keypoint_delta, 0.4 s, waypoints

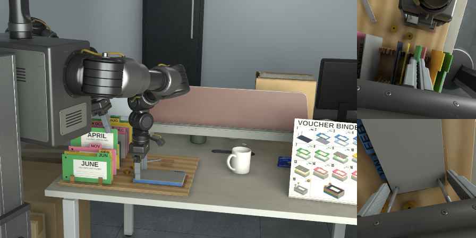R -126 699 1751, 1 100 0, -14 0 -99, 110. L -255 538 1773, 31 95 -4, -14 0 -99, 3. Base. Camera 1489, 1 27 96, 100 -3 0

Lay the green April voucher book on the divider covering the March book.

R500448499499500501498502502 L498424501500499505499500496 B500500500
